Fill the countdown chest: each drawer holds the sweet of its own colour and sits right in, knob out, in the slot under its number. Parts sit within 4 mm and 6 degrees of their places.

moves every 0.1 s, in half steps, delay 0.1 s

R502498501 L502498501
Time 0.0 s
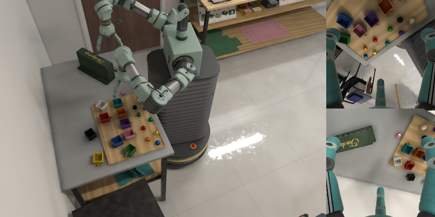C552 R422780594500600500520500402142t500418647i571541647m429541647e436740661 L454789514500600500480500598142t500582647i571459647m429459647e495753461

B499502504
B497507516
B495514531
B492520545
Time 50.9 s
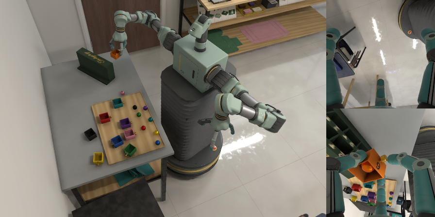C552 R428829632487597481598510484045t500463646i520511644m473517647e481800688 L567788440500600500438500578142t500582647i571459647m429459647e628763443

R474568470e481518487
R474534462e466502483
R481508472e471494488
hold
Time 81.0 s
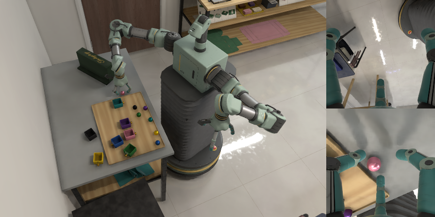C552 R434860573497600509566495575056t500465647i531518647m469518647e431782636 L567788439500600500438500578142t500582647i571459647m429459647e628763443

Rt500513500i489494500m511493500
Rt500513500i489494500m512493500
Rt500506500i490494500m507496500
R502494499500502500500t500502498i498499498m504497497
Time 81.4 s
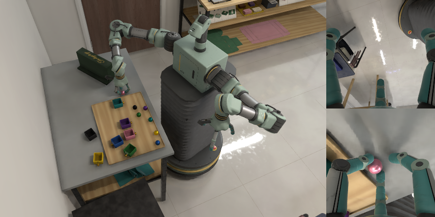C552 R434861573497600508564496577029t500479648i519511647m479513648e431782636 L567788440500600500438500578142t500582647i571459647m429459647e628763443

R505474494500506500500t500505496i497498496m507493494
R511452480500514500500m507493495
R525438449500532500500t500509497i496498498m508492496
R540440417500552500500t500508498e477476415
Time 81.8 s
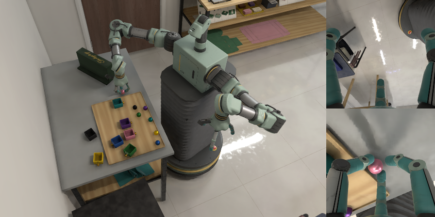C552 R435856571497600508569496573025t500478646i514508644m481514646e430779633 L567788440500600500438500578142t500582647i571459647m429459647e628763443

R549450392500566500500i498499500m507491497
R548460380500572500500
R544472372498574501500
R539482370498572501500
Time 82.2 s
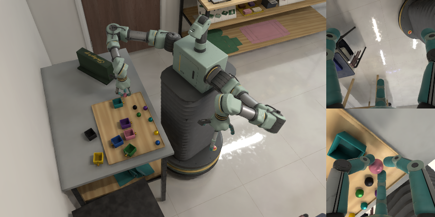C552 R444847552501600509592496540023t500479647i512507643m481514647e426778611 L567788439500600500438500578142t500582647i571459647m429459647e628764443

R532490368498570501500
R526494363498566501500m506490496
R522496362498566501500
R521496360498566501500
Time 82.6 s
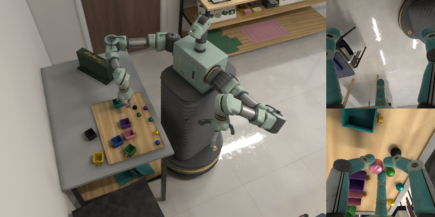C552 R449846527504600508600496498023t500479647i512507643m481514647e428781587 L567788439500600500438500578142t500582647i571459647m429459647e628764443

R521498360498566501500
R520500363496564501500
R520504371496560501500
R519510386497554503500
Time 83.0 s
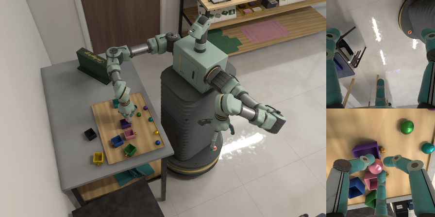C552 R453846501506600505591496458023t500479647i512507643m480513647e436785564 L567788439500600500438500578142t500582647i571459647m429459647e628764443

R513520417499540502500m506490497
R507528452499524502500
R501522481498510501500
hold
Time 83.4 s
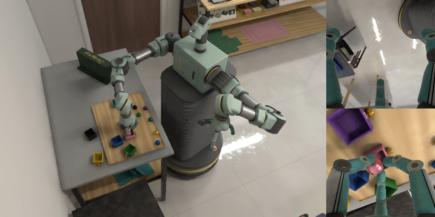C552 R456850486506600504578497438024t500479647i512507643m479513647e442788554 L567788439500600500438500578142t500582647i571459647m429459647e628763443

hold
R501498504498500501500
hold
hold
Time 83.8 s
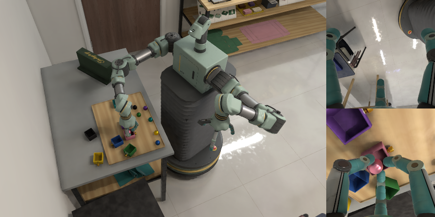C552 R456851486506600503578497438024t500479647i512507643m479513647e442789554 L567788439500600500438500578142t500582647i571459647m429459647e628763443

R501496502t500506498m506493497
Rt500502499m502497499
Rt500499500i501500500m499500500
R499498502t500498500i502501500m498501500
Rt500497500i503502500m497501500
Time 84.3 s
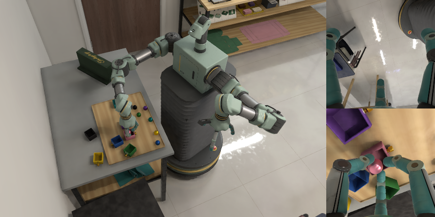C552 R456851486506600502578497438026t500478647i512507643m478514648e442789554 L567788439500600500438500578142t500582647i571459647m429459647e628764443

R501498504t500496500i504503501m496502500
R501496504t500488499i513507502m491505499
R501496504t500482499i520511502m485508499
Rt500477499i526514502m480511499
